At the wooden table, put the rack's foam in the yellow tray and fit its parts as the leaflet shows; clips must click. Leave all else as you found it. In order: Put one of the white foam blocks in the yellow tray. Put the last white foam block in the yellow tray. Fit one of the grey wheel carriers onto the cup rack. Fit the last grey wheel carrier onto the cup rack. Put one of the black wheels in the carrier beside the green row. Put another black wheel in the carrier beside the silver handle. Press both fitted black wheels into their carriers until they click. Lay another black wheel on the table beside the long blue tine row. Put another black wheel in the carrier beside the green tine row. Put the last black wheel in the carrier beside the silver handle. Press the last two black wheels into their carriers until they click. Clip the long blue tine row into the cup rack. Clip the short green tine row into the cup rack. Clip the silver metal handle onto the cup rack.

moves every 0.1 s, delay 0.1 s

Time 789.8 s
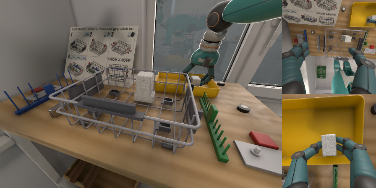C530 R558544357507595530597500476031t500476645i512524646m488525646e576474269 L466465347503599511596501472105t500562646i512440647m488440647e411428296 E516530

Rt500487500i500513500m500513500 L530547484512500496500t500494500i500511500m500511500
R500498500t500486500i500513500 L530548485512501496500t500494500i500511500m500511500
R500490500t500489500i500510500 L531548485512501496500t500493500i500504500m500504500
R500482500e504486500 L531548485511500495500t500492500i500504500m500504500
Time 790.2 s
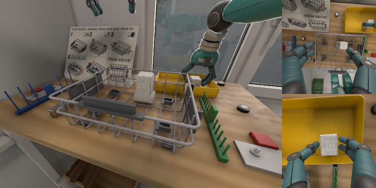C530 R558544357507595530597500477054t500464645i512535646m488535646e576474269 L480486341508595530596501471085t500555646i512453647m488453647e406435296 E516530

R500474497e507481499 L531549484511500495500t500492500i500504500m500504500
R502472491498500501500e513481496 L530549485512500496500t500500499i500503500m500503500
R507483474495501502500e527485489 L529545486512500496500t500487499i500514499m500514499
R511501455491502503500e539492482 L526542487510500497500t500498500i500501500m500501500
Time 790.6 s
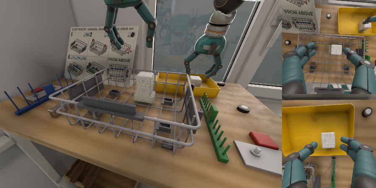C530 R559533354507596529597501476059t500461645i512538646m488538646e580467268 L493507334514588546596500471075t500548646i512456647m488456647e411442301 E516530

R513509445490502503500e541495477 L519530491507500498500t500497500
R513511443489502503500e538497475 L512519494505500498500t500502500e511517506
R513510443489502503500e534498475 L506508497
R513513441488502503500e532500474
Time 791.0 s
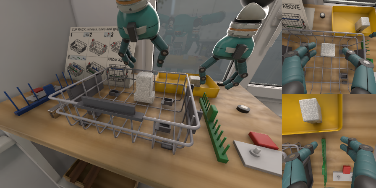C530 R564536330503599515596501473060t500461645i512538646m488538646e596463259 L501519331517582554596500471069t500544646i512458647m488458647e419451305 E516530

R513511442488502504500e530499473
R514512442488502504500
R513511446489502503500
R511509451490502502500
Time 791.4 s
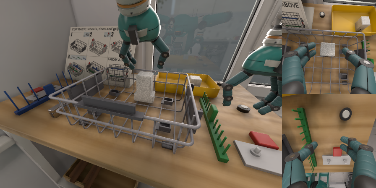C530 R570541304498600498595501470060t500461645i512538646m488538646e610463247 L501519331517582555596500471070t500544646i512457647m488457647e419452306 E516530

R508507463492501502500
R505505476495501501500
R503503489
R501502497499500500500
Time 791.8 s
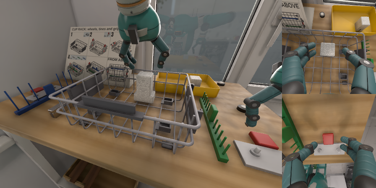C530 R573543290496599489595500468060t500461645i512538646m488538646e616464238 L501519331517582555596500471070t500544646i512457647m488457647e419452306 E516530

R500500500
hold
hold
hold
L499509502
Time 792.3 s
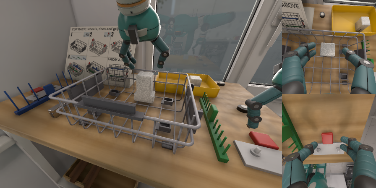C530 R573544290496599489595500468060t500461645i512538646m488538646e617464238 L501519331517582555596500471070t500544646i512457647m488457647e419452306 E516530

L499517503
L499521503500500501500
L499520503
L499517501
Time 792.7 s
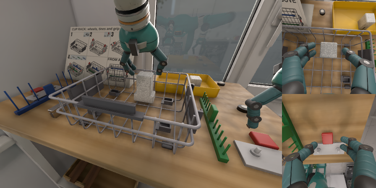C530 R573544290496599489595500468060t500461645i512538646m488538646e617464238 L501526332516582555596501471070t500544646i512457647m488457647e420456306 E516530

L500512500
L500506500
L500502500
hold
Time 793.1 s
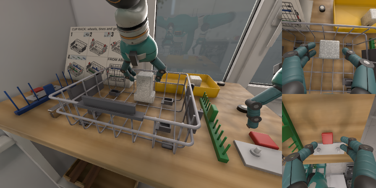C530 R573544290496599489595500468060t500461645i512538646m488538646e617464238 L500530332516582555596501471070t500544646i512457647m488457647e420459307 E516530

hold
L500502500t500495500i500505500m500505500
L500503500
Lt500495500
Lt500495500i500505500m500505500
Lt500495500i500505500m500505500
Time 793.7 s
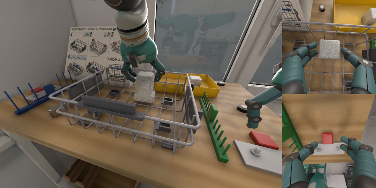C530 R573544290496599489595500468060t500461645i512538646m488538646e617464238 L500531332516582555596501471062t500540646i512461647m488461647e420460307 E516530

Lt500495500i500505500m500505500
Lt500495500i500505500m500505500
Lt500495500i500505500m500505500
Lt500495500i500506500m500506500
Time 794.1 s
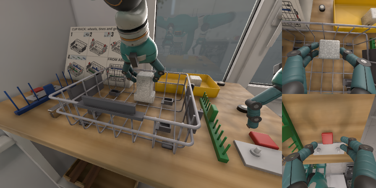C530 R573544290496599489595500468060t500461645i512538646m488538646e617464238 L500531332516582555596501471051t500535646i512466647m488466647e420460307 E516530

Lt500499500i500506500m500506500
Lt500496499i500503499m500503499
Lt500491498i500505499m500505499
Lt500486497i500507498m500507498
L500499500t500488497
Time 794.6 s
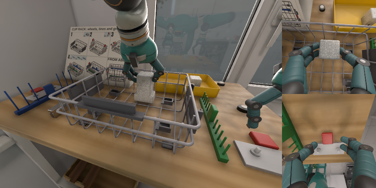C530 R573544290496599489595500468060t500461645i512538646m488538646e617464238 L500531332516582555596501471045t500532645i512470647m488470647e420460307 E516530

L500491500t500488497i500509498m500509498
L500481500
L501473500i500509498m500509498
L502467502e499478497
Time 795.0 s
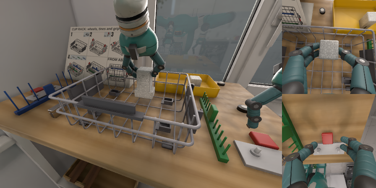C530 R573544290496599489595500468060t500461645i512538646m488538646e617464238 L500525332516582555596501471041t500529645i512471646m488471646e420457306 E516530

L509460509e505475497
L518456516500499500500e513477498
L528462525e525483501
L536471532500498500500
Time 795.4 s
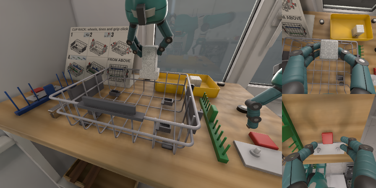C530 R573544290496599489595500468060t500461645i512538646m488538646e617464238 L506508337516582555596500472038t500528645i512472646m488472646e422448305 E516530

L541487537t500490498i500508498m500508498
R500499501500500500500 L543503538501499499500
R500500500 L537525534501498499500
L529542527
